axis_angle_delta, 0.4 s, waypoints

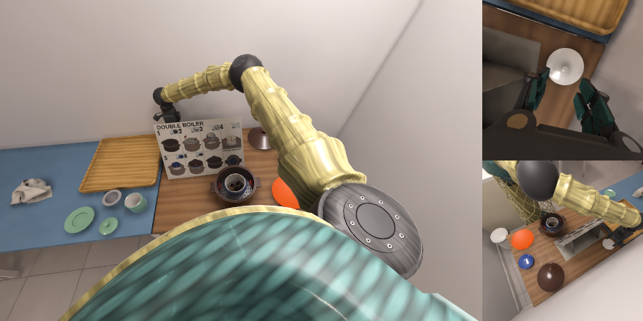R 939 -166 103, 0 0 -100, 88 -47 0, 56. Head -35 54. Camera 111 -42 848, 48 -34 -81, -58 -82 0

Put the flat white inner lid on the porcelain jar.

position: 0.1 0.1 -1.1; rotation: 0.12 -0.99 -0.10 0.4
